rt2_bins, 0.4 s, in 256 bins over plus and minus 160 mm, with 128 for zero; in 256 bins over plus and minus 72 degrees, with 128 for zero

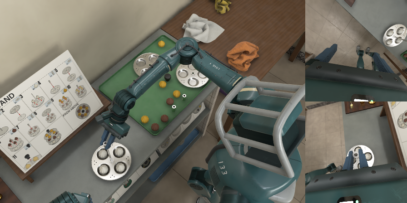R 543 12 210, 25 57 -78, 92 -39 1, 16. L 495 308 303, 0 0 -100, 0 -100 0, 110. Base. Camera 232 401 1292, 15 -49 -86, -96 -28 -1

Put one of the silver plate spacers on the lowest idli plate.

0 128 128 112 128 128 128 254 128 128 128 128 128 128 0 128 128 128
